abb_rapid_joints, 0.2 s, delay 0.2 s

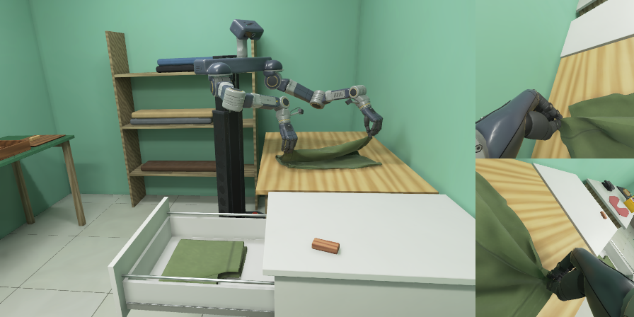R joints 26 83 -104 105 55 -86 109, 437 -75 290, -19 10 -98, 89 -41 -21, 0, tips 16 37 125, 22 50 126, 4 52 126, -12 47 122, -28 49 110. L joints 33 68 -58 55 52 -65 2, 691 264 344, -3 1 -100, -98 18 3, 0, tips 15 -44 123, 23 -53 127, 5 -44 122, -13 -47 122, -27 -49 110. Torso joints 587. Base. Camera 1399 -1310 747, -70 64 -30, 68 73 -4
T_ROB_R: MoveAbsJ [25.8,82.6,-103.9,104.9,55.1,-85.7,109.1], vmax, fine, tool0;
T_ROB_R: g_MoveTo 0.0;
T_ROB_R: Set_thumb [15.8,37.2,124.9];
T_ROB_R: Set_index [22.0,50.1,125.6];
T_ROB_R: Set_middle [3.8,51.5,125.9];
T_ROB_R: Set_ring [-12.5,46.6,121.9];
T_ROB_R: Set_little [-28.0,49.3,109.5];
T_ROB_L: MoveAbsJ [33.0,68.4,-58.0,55.1,52.3,-65.5,1.8], vmax, fine, tool0;
T_ROB_L: g_MoveTo 0.0;
T_ROB_L: Set_thumb [15.1,-43.8,123.4];
T_ROB_L: Set_index [22.8,-53.2,126.6];
T_ROB_L: Set_middle [4.8,-43.8,122.5];
T_ROB_L: Set_ring [-12.7,-47.2,121.8];
T_ROB_L: Set_little [-27.2,-48.6,109.6];
Set_torso [586.7];
Set_base [0.0,0.0,0.0];

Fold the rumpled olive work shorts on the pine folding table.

T_ROB_R: MoveAbsJ [27.5,81.5,-104.1,100.5,59.2,-82.4,105.4], vmax, fine, tool0;
T_ROB_R: Set_thumb [19.4,70.8,108.4];
T_ROB_R: Set_index [18.5,30.4,116.0];
T_ROB_R: Set_middle [4.8,40.8,120.2];
T_ROB_R: Set_ring [-12.5,46.5,121.9];
T_ROB_R: Set_little [-27.9,49.3,109.5];
T_ROB_L: MoveAbsJ [27.6,68.5,-58.4,46.7,50.6,-60.9,3.7], vmax, fine, tool0;
T_ROB_L: Set_thumb [18.8,-71.4,108.6];
T_ROB_L: Set_index [18.6,-30.9,116.2];
T_ROB_L: Set_middle [4.8,-40.4,120.1];
T_ROB_L: Set_ring [-12.7,-47.1,121.8];
T_ROB_L: Set_little [-27.1,-48.6,109.7];
